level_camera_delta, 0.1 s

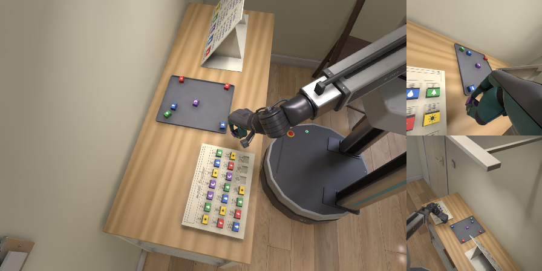R 126 780 452, 0 100 1, -59 -1 80, 0, tips 15 34 121, 15 64 122, 7 33 70, -7 29 65, -16 31 57. Base. Camera 855, 1 87 49, 100 -1 0

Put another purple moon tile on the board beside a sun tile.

R506501454499481499500t502514495i502486496m500500500r500500499l500500501 B500500500
